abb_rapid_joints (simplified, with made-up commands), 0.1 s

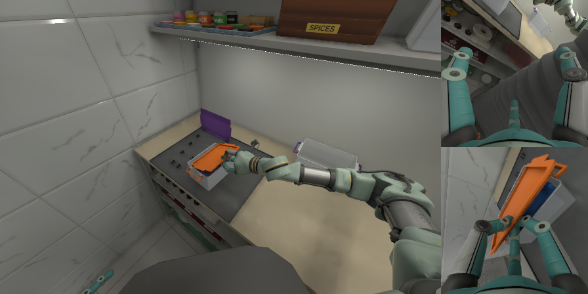R joints 55 50 -76 117 32 -40 -120, 565 -109 149, 70 56 -45, -35 -28 -89, 0, tips 0 -9 146, 5 4 146, -5 4 146. L joints -58 26 31 138 -90 67 -118, 182 218 112, 52 -79 -32, -9 -43 90, 142, tips 0 82 147, 71 -41 147, -71 -41 147. Torso joints 457. Base. Camera 106 -14 640, 73 -12 -67, -17 -99 0
T_ROB_R: MoveAbsJ [54.6,50.2,-75.7,116.9,31.6,-40.4,-119.9], v10, fine, tool0;
T_ROB_R: g_MoveTo 0.0;
T_ROB_R: Set_thumb [0.0,-9.4,146.1];
T_ROB_R: Set_index [5.3,4.0,145.8];
T_ROB_R: Set_middle [-5.4,4.1,145.7];
T_ROB_L: MoveAbsJ [-57.7,25.5,30.7,137.7,-89.8,67.0,-117.8], v10, fine, tool0;
T_ROB_L: g_MoveTo 142.1;
T_ROB_L: Set_thumb [0.0,82.0,146.6];
T_ROB_L: Set_index [71.1,-41.1,146.5];
T_ROB_L: Set_middle [-71.1,-41.1,146.5];
Set_torso [456.6];
Set_base [0.0,0.0,0.0];

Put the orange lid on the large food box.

T_ROB_R: MoveAbsJ [53.0,49.6,-75.5,115.8,29.6,-39.3,-119.9], v80, fine, tool0;
T_ROB_R: g_MoveTo 14.7;
T_ROB_R: Set_thumb [0.0,8.6,135.4];
T_ROB_R: Set_index [-16.0,-9.3,128.7];
T_ROB_R: Set_middle [15.6,-9.1,128.6];
T_ROB_L: MoveAbsJ [-57.7,25.5,30.8,137.7,-89.8,67.0,-117.8], v10, fine, tool0;
Set_base [-0.1,0.0,0.0];
